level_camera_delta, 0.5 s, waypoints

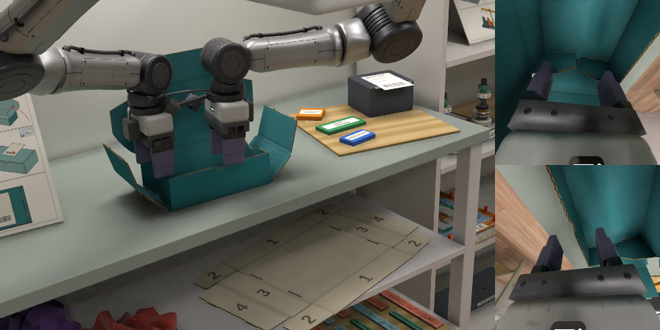R -65 516 1294, -4 100 -5, -38 3 92, 55. L -202 528 1292, 0 100 0, 49 0 -87, 74. Base. Camera 603, -2 39 92, 100 5 0

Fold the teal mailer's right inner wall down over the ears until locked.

R518456524478536505503 L504508497500500500500 B500499500
